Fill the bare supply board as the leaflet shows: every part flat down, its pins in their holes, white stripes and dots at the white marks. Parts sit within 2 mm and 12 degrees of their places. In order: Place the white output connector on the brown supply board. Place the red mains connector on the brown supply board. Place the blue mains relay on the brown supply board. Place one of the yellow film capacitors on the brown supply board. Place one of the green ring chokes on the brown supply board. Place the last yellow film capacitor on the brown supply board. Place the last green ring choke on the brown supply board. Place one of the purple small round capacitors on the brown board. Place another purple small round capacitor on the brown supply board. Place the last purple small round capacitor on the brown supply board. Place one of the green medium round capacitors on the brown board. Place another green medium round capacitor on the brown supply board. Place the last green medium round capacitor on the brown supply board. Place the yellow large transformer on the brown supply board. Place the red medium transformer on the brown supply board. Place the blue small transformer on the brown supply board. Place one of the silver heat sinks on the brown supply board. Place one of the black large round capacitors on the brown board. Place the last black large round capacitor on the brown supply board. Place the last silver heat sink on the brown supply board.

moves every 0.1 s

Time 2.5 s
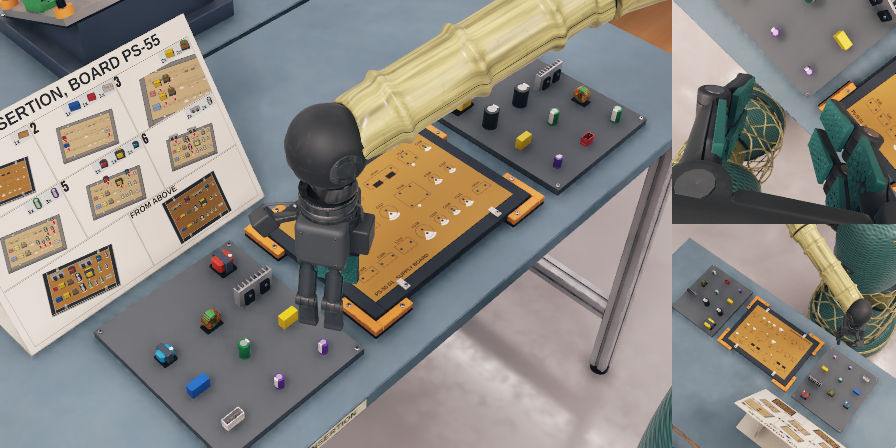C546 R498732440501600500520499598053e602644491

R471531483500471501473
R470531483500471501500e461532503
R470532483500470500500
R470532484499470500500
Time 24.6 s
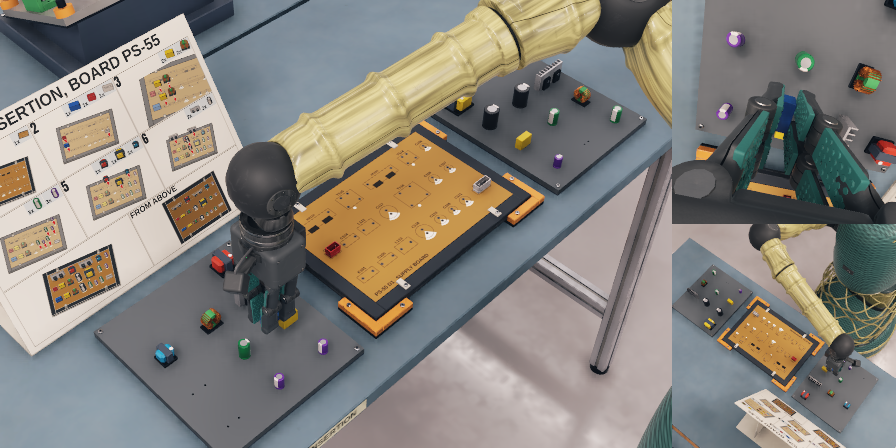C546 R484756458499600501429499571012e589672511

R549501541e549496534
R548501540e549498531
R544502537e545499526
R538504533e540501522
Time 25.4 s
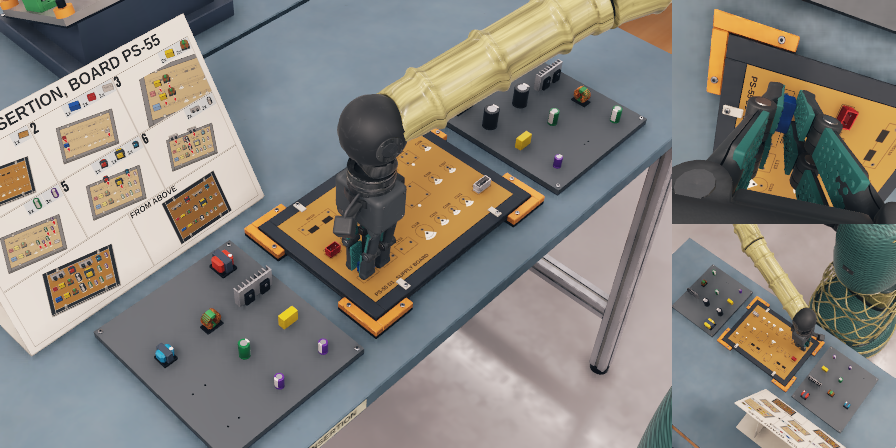C546 R513761483500600500429500571012e619673530

hold
R500500499
hold
hold
R500502500
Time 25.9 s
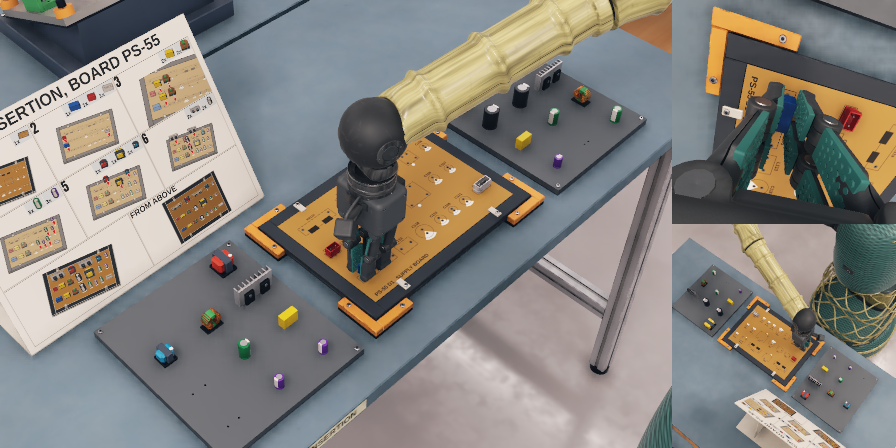C546 R513762483501600500430500571012e619673530

R500503500
R500503500
R500503500
hold
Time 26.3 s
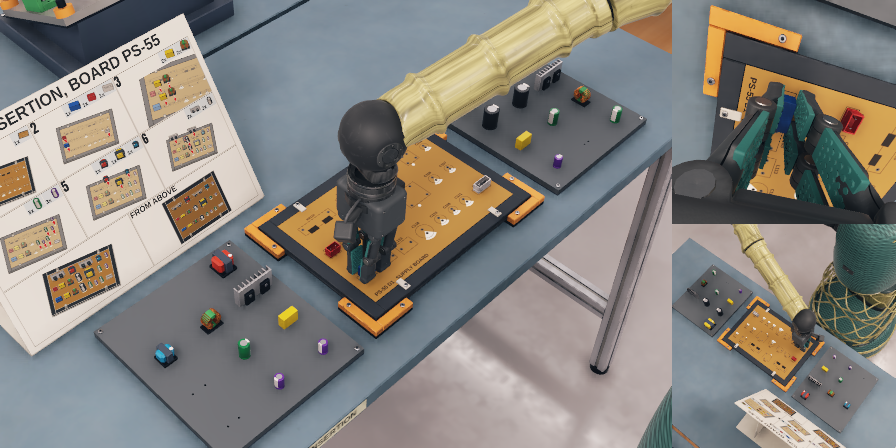C546 R513763483501600500430500571012e619674530

hold
R500500500
R500501499
R500503499
R500504500
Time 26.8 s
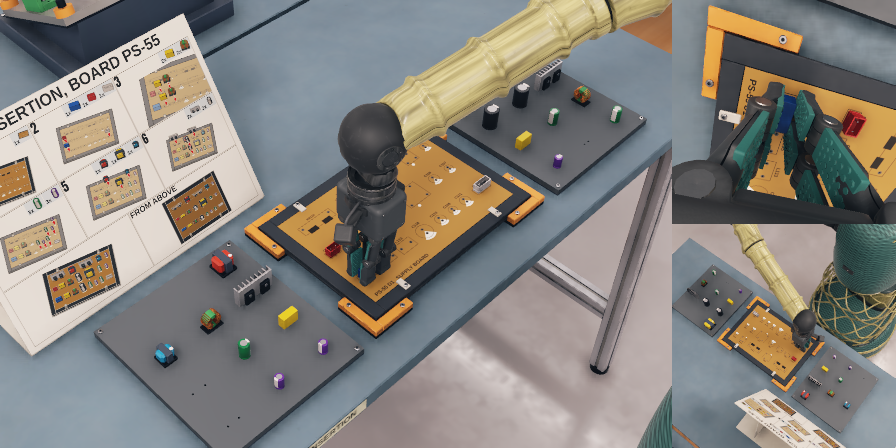C546 R513764483501600501429500571012e618674530

R500503500
hold
hold
R500502500500500500510
R500502500500500500508
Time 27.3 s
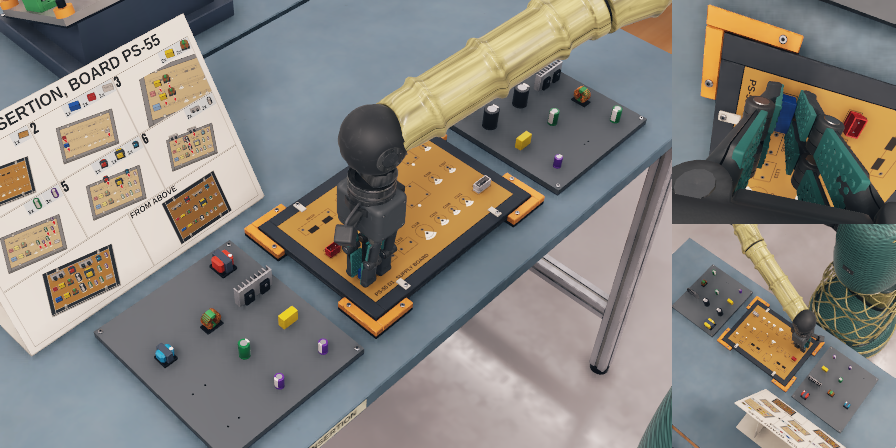C546 R513765483501600500429500571021e618674530

hold
hold
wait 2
R500496500
R500492500
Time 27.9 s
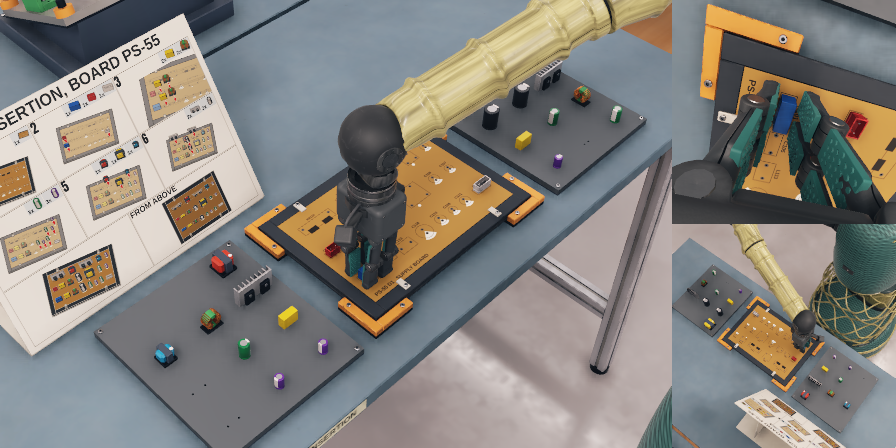C546 R513765483501600500429500571020e618674530

R500487500
R498484499e502496498
R492481494e495496495
R484481488500500500504e486494490
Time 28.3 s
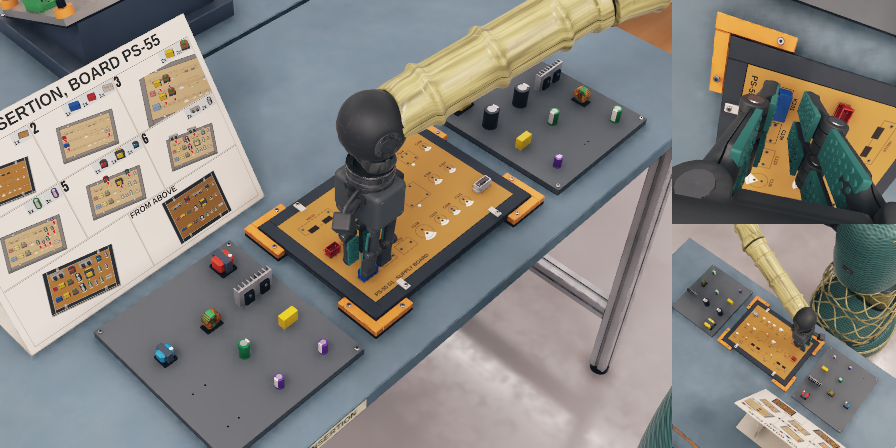C546 R513759482500600500430500571020e618672529

R472486479e472495484
R462493472500500500506e461499479
R457501470e456503477
R459507472e457506477
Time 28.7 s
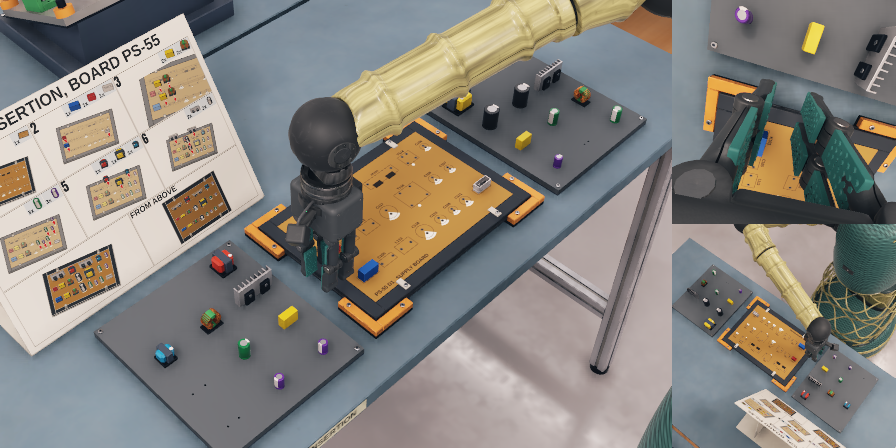C546 R496754471501600500430500571026e603671520

R469514478e466508483
R479519485
R489515493
R497508498
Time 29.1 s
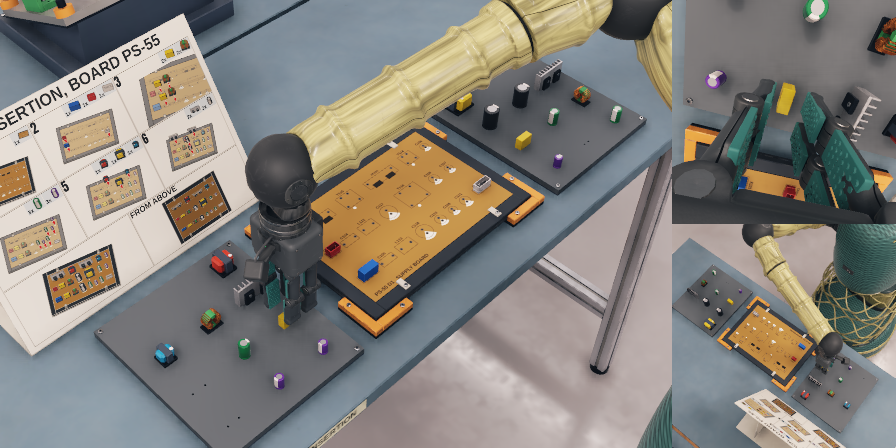C546 R486761464501600500429500571026e591675514

hold
hold
hold
R500507500
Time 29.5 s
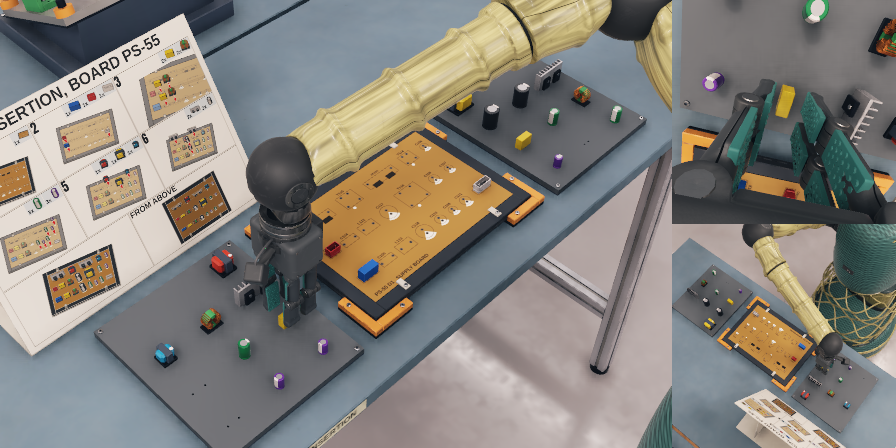C546 R486761464501600500429500571026e591675514

R500512500
R500512500
R500507499
R500503499
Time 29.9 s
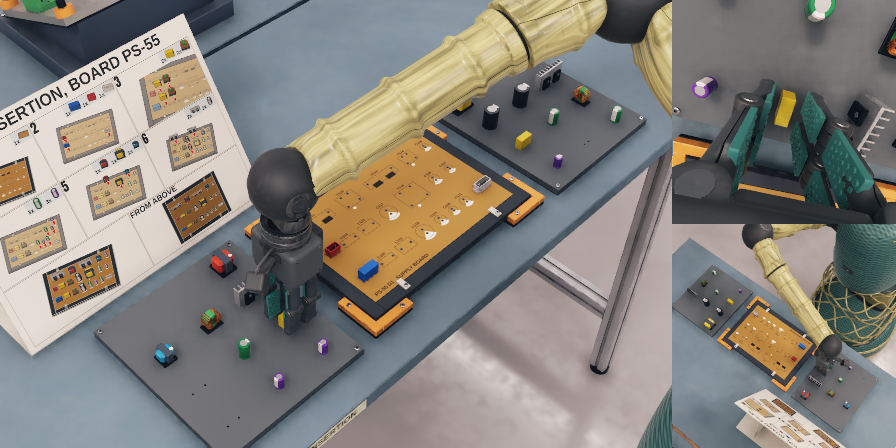C546 R486766464500600500429500571026e590676515

R500501500
R500500500500500500474
hold
hold
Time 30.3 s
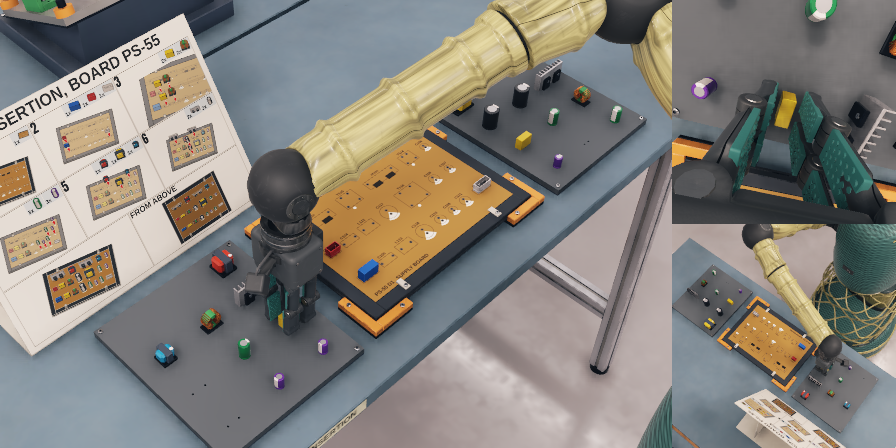C546 R486766464500600501429500571015e590676515

hold
hold
hold
R500494500e502501502
R501488501
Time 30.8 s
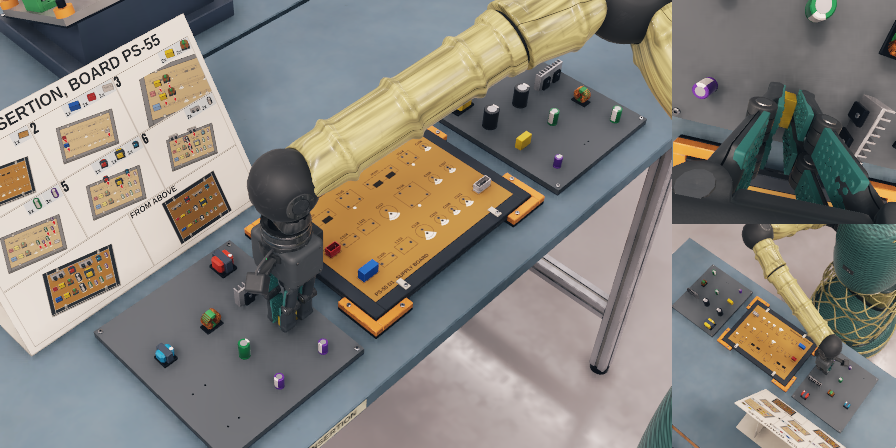C546 R486765464500600501429500571011e590676515

R505482507
R509480515
R515483526e524496514
R521489536e530500520
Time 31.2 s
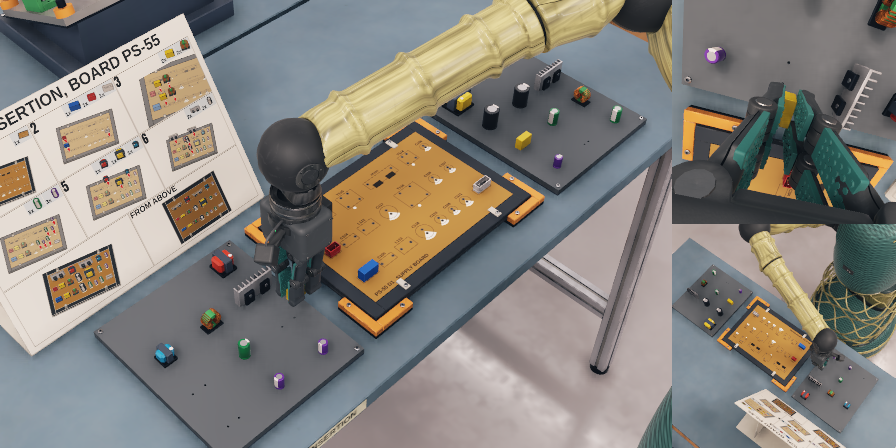C546 R490757470500600501429500571011e597673518

R526494544e535501523
R528496547e537503524
R527499545e535504521
R524504539e530505517
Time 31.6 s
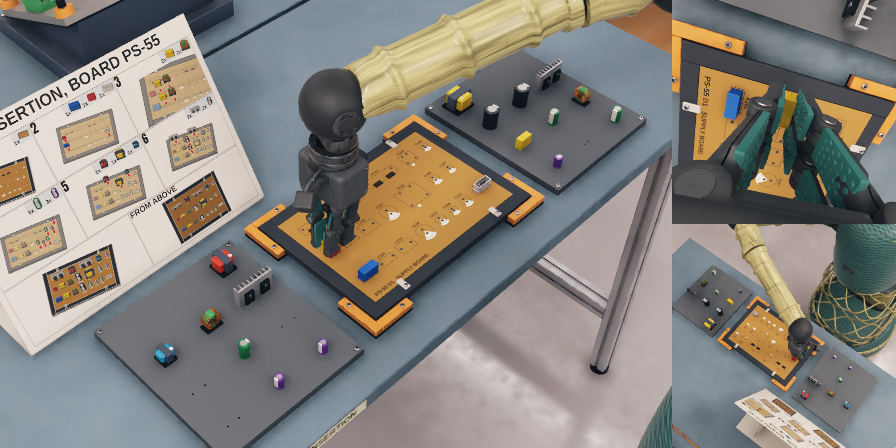C546 R502756490500600500429500571011e614675529

R517510529e520507513
R511515519
R505513509
R501506502
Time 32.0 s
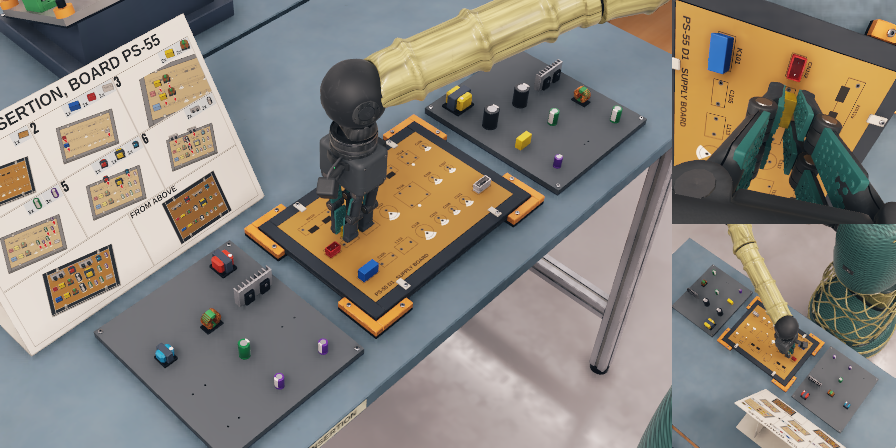C546 R507761500500600500429500571011e620678533

hold
R500500500
R500500500
hold
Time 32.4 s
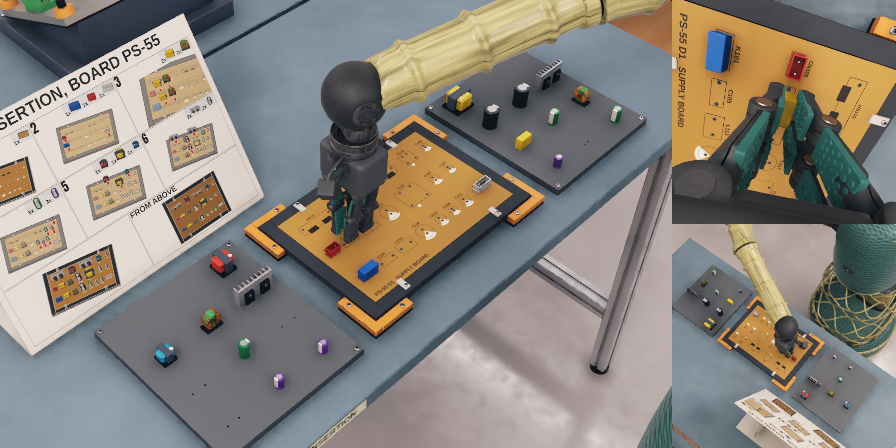C546 R508761500500600500429500571011e620678533

hold
hold
hold
R499500500
hold
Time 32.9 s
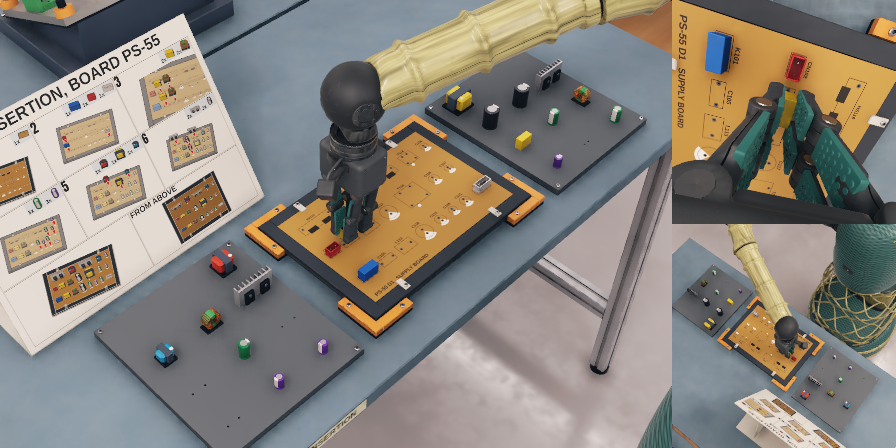C546 R507761500500600500429500571011e620678533

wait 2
R500501499
R500503499
R500504500
hold
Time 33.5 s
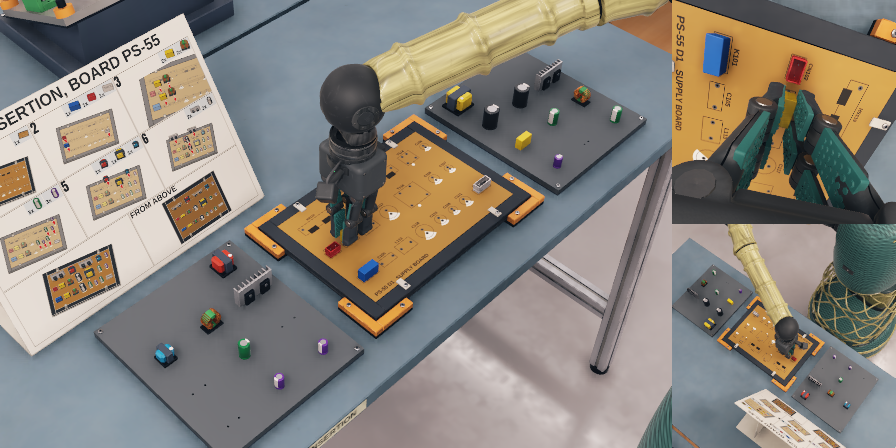C546 R507763499500600500429500571011e619678533

R501501500
hold
hold
R499501499
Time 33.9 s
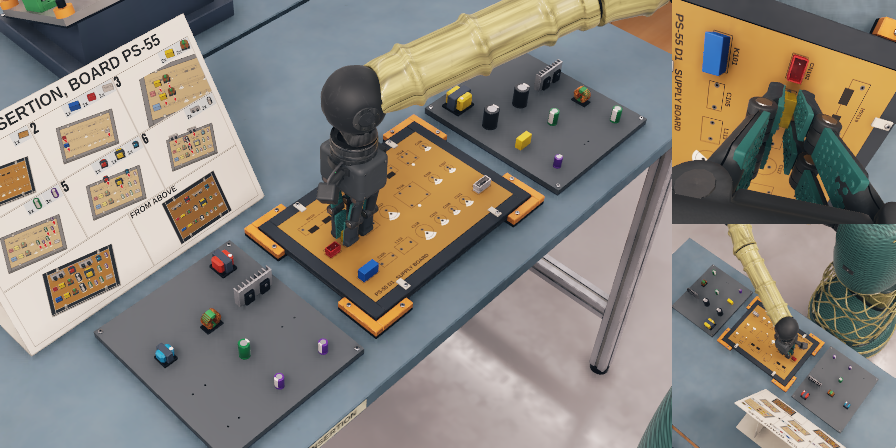C546 R507763499500600500429500571011e619678533

R499503499
R500505500
hold
hold
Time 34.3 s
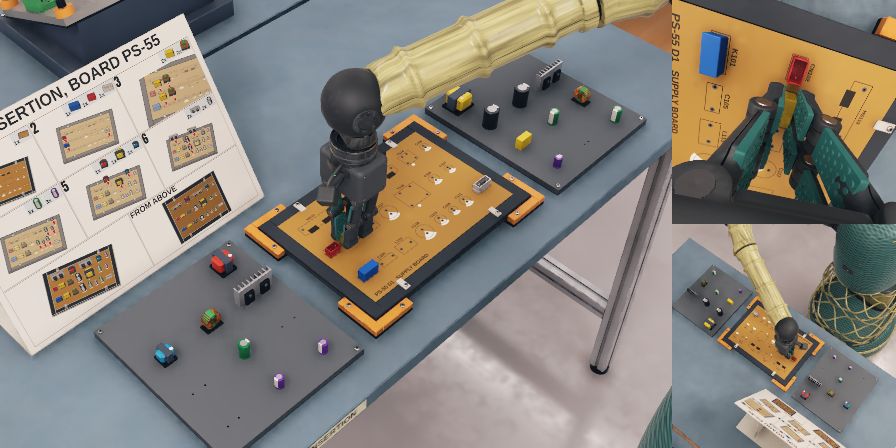C546 R507764499500600500429500571011e619678533

R500501500500500500510
R500501500500500500508
hold
hold
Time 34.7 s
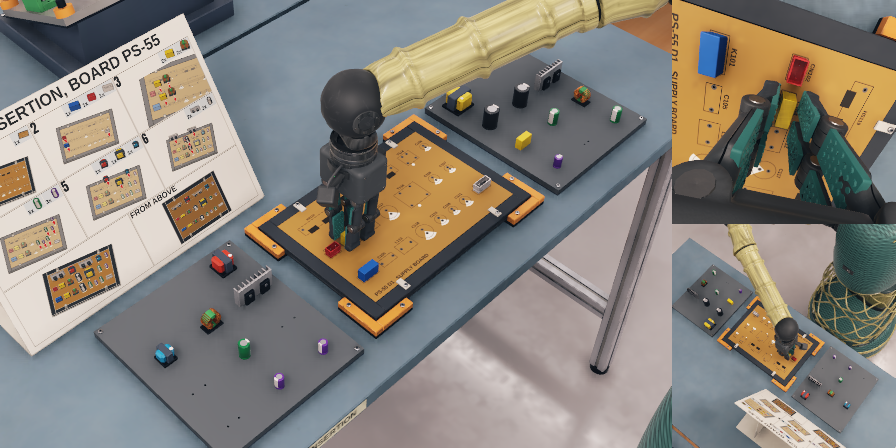C546 R507764499500600500429500571019e619679533

hold
hold
R500497499
R500493499
R500487500e502498500
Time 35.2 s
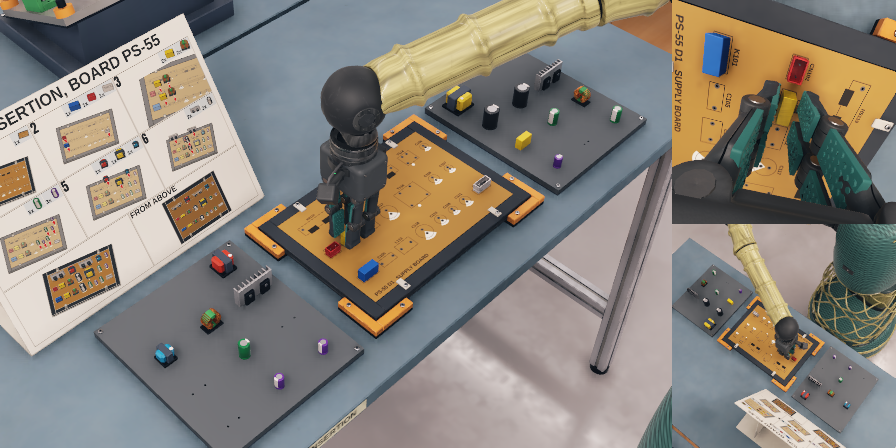C546 R507762499500600500429500571019e619678533

R499483499
R493481494
R484482487500500500503
R473487478e473496485
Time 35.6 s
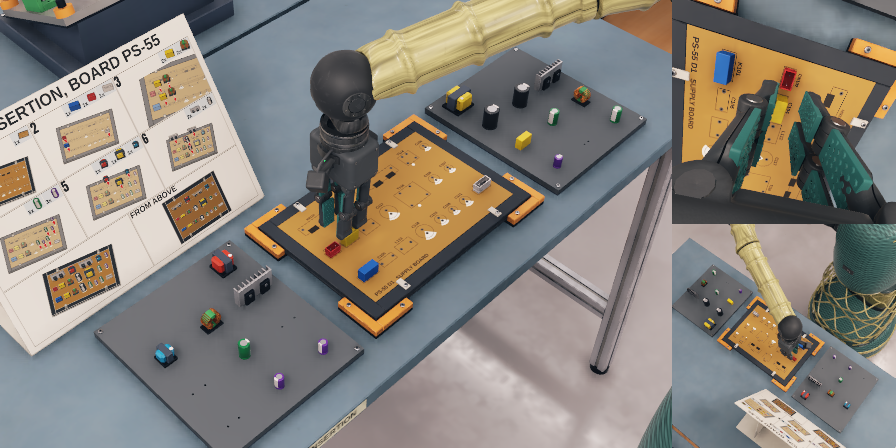C546 R502754496500600500430500571023e617675530

R464492471500500500503e462500481
R456496465e454501476
R451497461500499500503e449502471
R450499459e449504467
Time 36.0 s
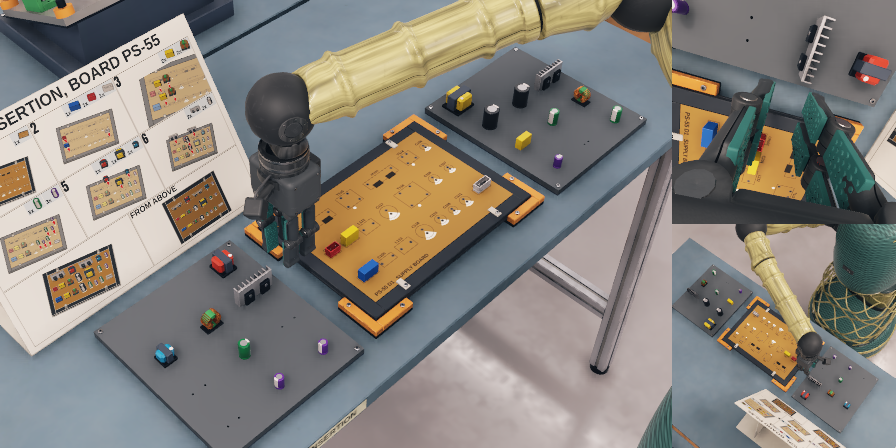C546 R483752480501600500429501570028e598675520

R451502460e451507466
R454504463e455510468
R460506468e462511471
R471512477e472510478
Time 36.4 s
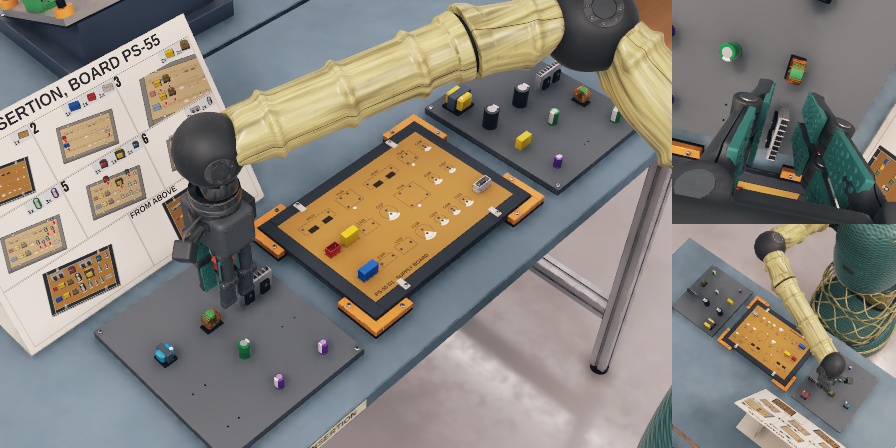C546 R464755465501600500429501570028e577679505

R481516485e481511487
R490513493
R497507497
R500501500
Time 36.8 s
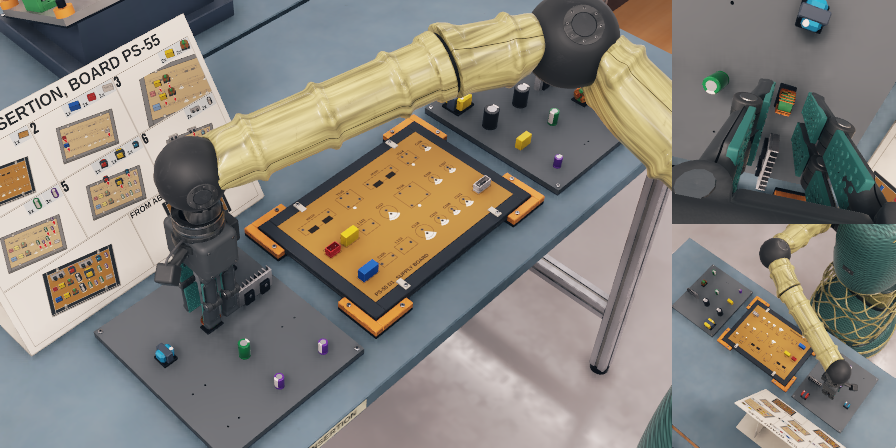C546 R460759462501600500429500570028e572683501

R501500501
hold
hold
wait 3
R501500500
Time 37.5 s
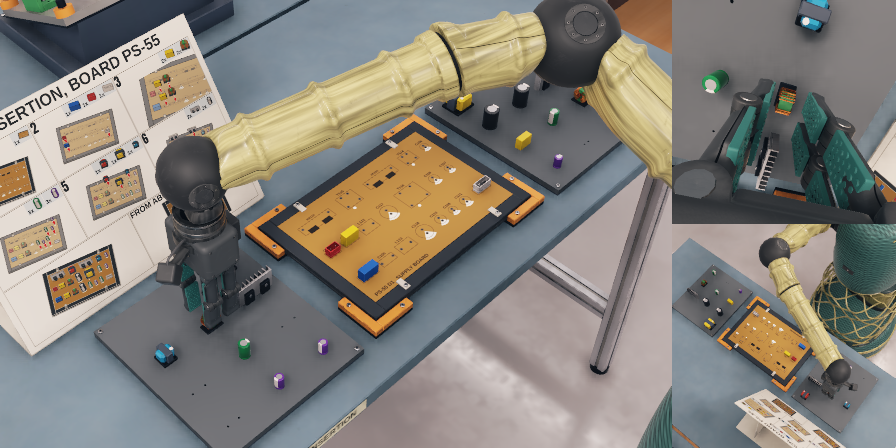C546 R460760462500600500429500570028e572683502

hold
hold
hold
R500509500
R500516500
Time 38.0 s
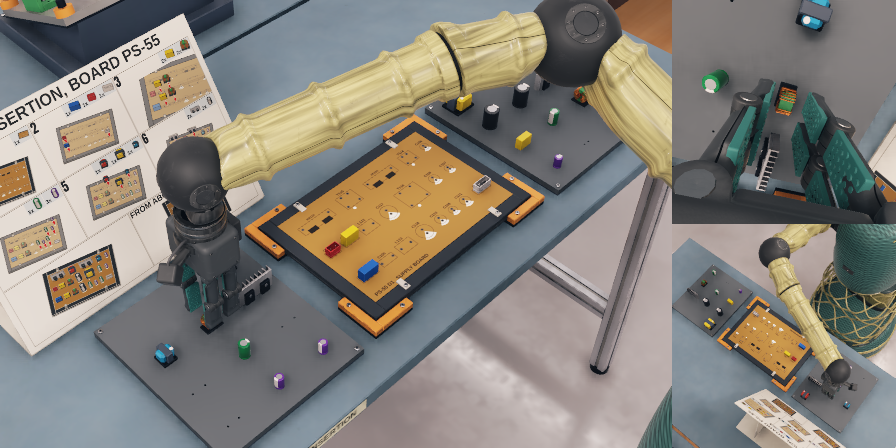C546 R461761462500600500429500570028e572683502

R499516500
R499510500
R500504500
R501501500
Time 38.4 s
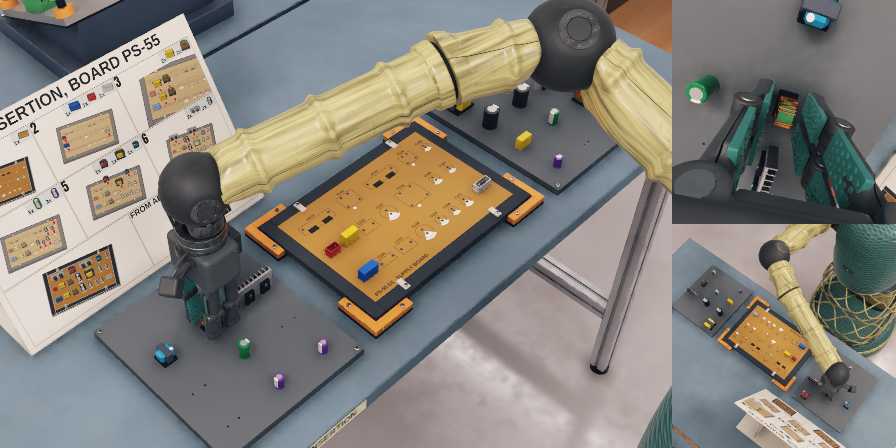C546 R460766462500600500429500570028e571685502

R501500500500501500472
R500500500
R500500500500500500500
R500500500
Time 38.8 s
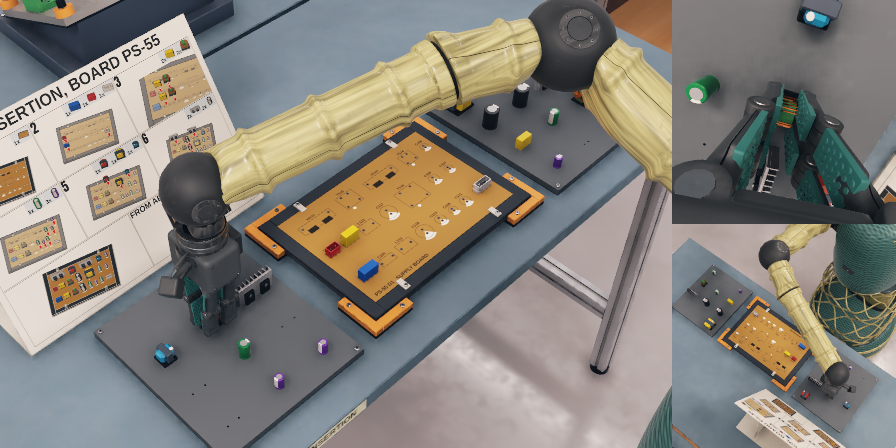C546 R461766462500600500429500571014e571685502

hold
hold
R500494500e501501502
R501486501
R507474505
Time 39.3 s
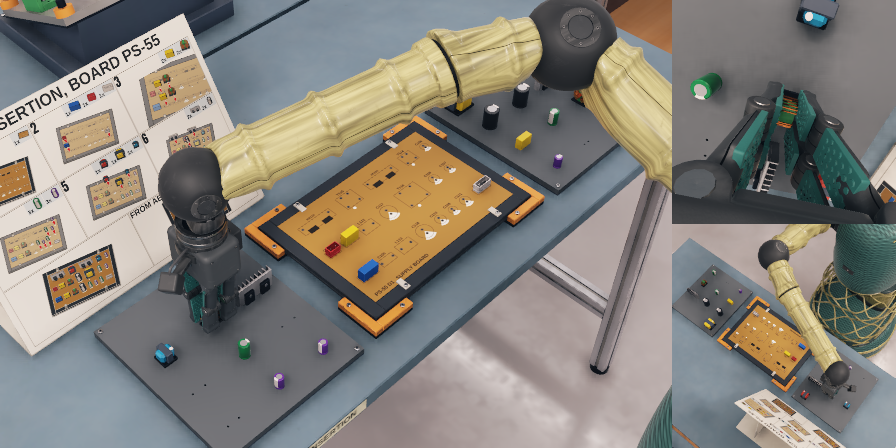C546 R461763462500600500429500571014e572684503

R514466510
R525476519e526486517
R533492528e533493528
R540500535e539494532
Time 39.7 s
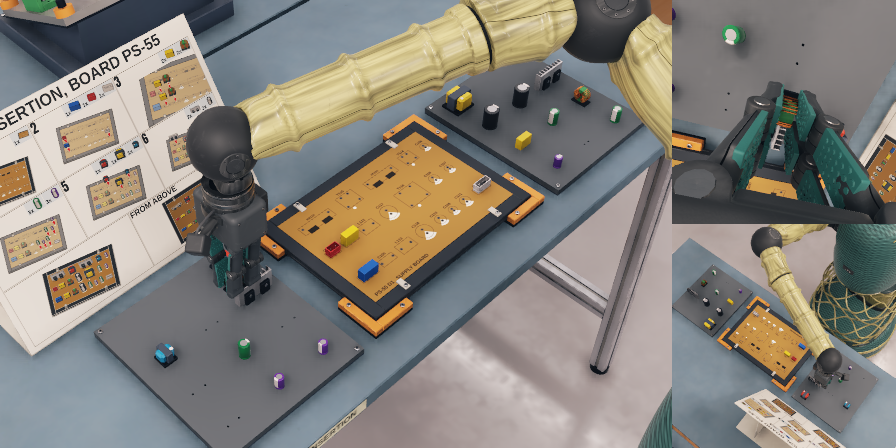C546 R471754471500600501429499571014e583678510

R545499537e544493532
R547499537e546495531
R547500538e547497529
R547502539e548498527
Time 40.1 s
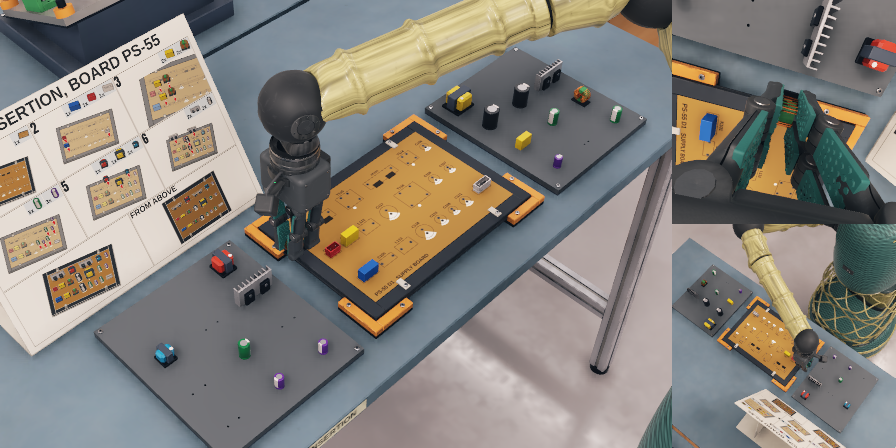C546 R491754487500600500429500571014e604675524

R546502538e548500525
R542502534e544501521
R537504530e539503517
R528510522e528505513
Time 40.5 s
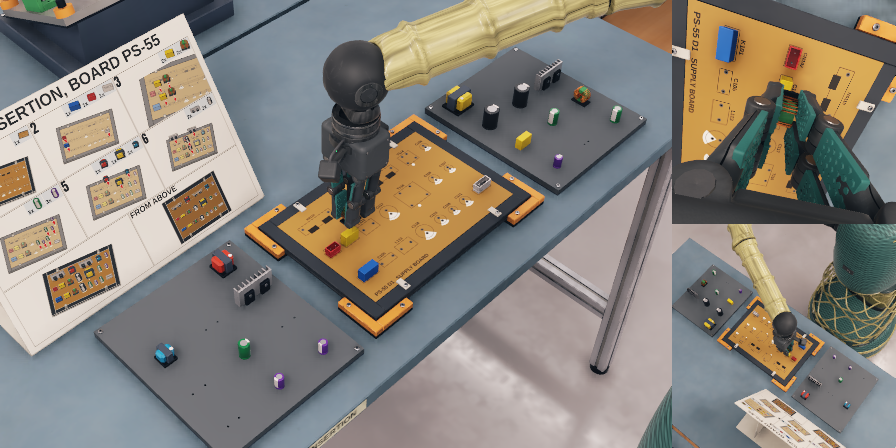C546 R510755502500600500429500571014e624676534

R518515515e516508510
R508514507
R502510502
R500505500
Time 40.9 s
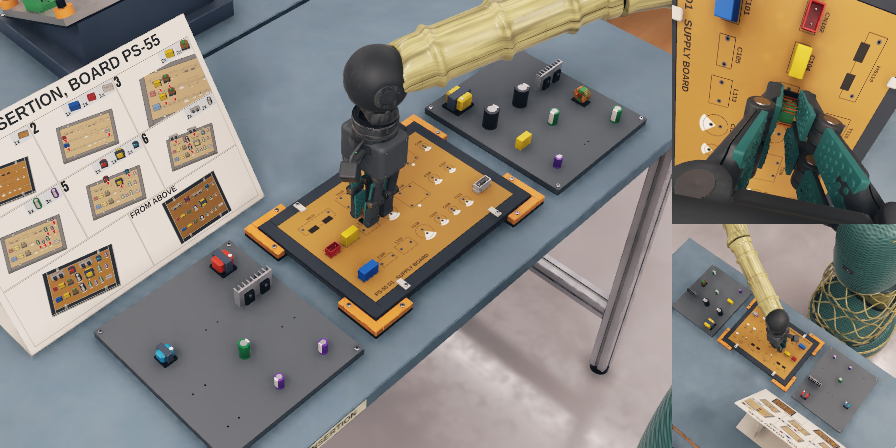C546 R515761506500600500429500571014e628678536

R500503499
hold
R499500500
R499500500
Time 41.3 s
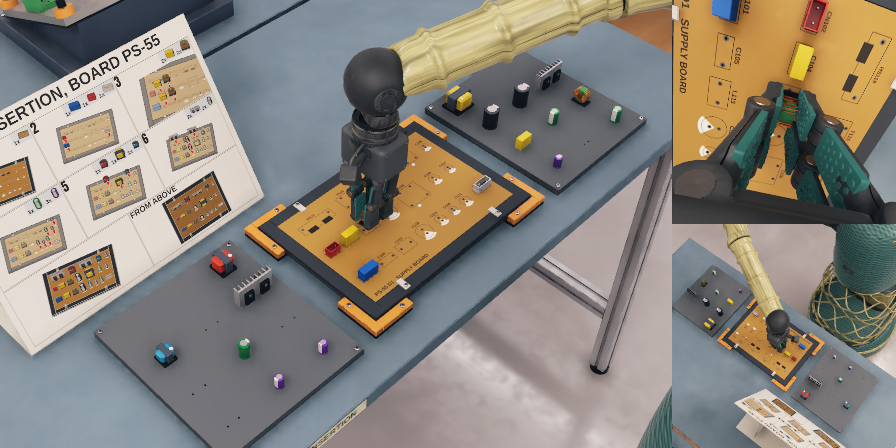C546 R515761506500600500429500571014e628679536

hold
hold
hold
R500501500
R500503500
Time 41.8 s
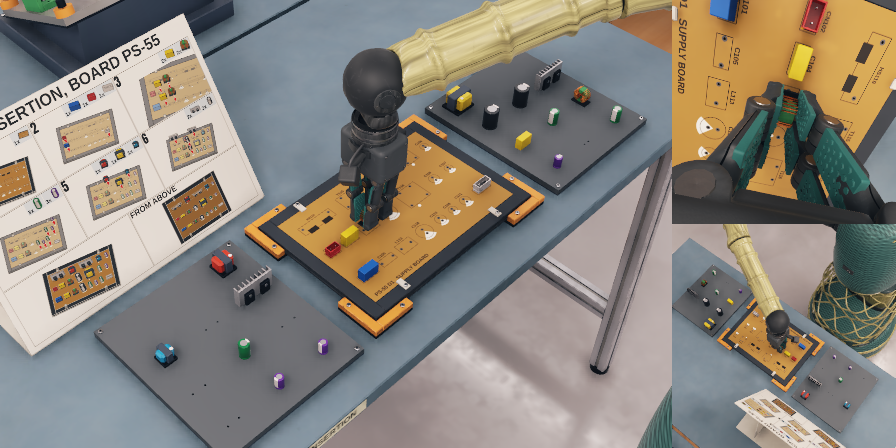C546 R514762506500600500429500571014e628679537

R500503499
R500502499
R500501500
R500501501
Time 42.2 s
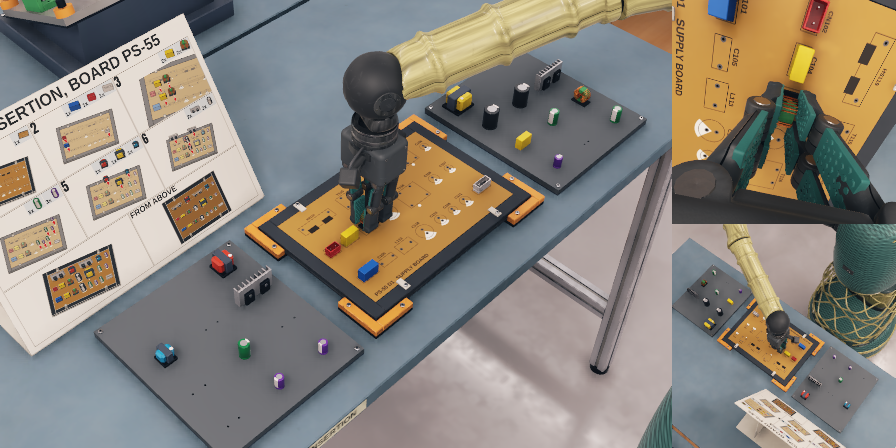C546 R514763506500600500429500571014e628679537

R500501500
hold
R500502499
R500504499
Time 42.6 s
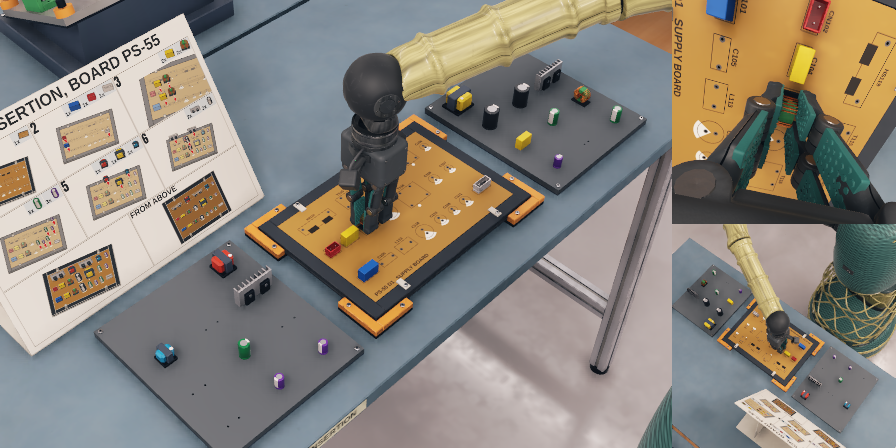C546 R514764506500600500429500571014e628679537

R500504500
hold
hold
R500501500500500500510
R500501500500500500508
